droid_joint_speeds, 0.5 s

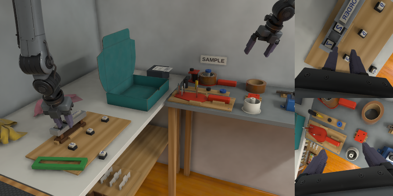R joints 46 27 -49 73 -66 -31 -93, 593 -131 269, 26 31 -91, 36 -91 -21, 94. L joints -23 84 -70 87 21 -4 -84, 101 608 105, 31 5 -95, 16 -99 0, 33. Torso joints 702. Base. Camera -627 100 593, 88 22 -43, 22 -97 -4

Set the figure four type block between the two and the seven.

[0.00, 0.00, 0.00, 0.00, 0.00, 0.00, 0.00, 0.00, -0.04, -0.19, 0.12, 0.45, -0.17, -0.95, 1.09, 0.62, 0.000, 0.000, 0.000, 0.000]
